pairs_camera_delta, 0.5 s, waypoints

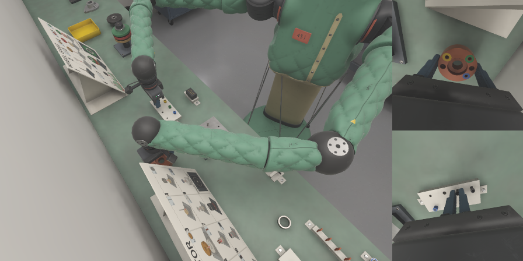R -172 -117 987, 8 52 85, -58 -67 46, 8. L -128 111 832, 7 52 85, -80 54 -27, 80. Base. Camera 809, -7 -52 -85

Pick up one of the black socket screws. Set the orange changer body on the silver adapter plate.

R: position x=+0 y=+0 z=+0 rotation rx=+0.0 ry=-0.1 rz=+0.1 grip=-8 | L: position x=+38 y=-69 z=-29 rotation rx=-2.3 ry=-16.8 rz=-27.7 grip=-10 | base forward=+0 left=+0 turn_left=+0.0
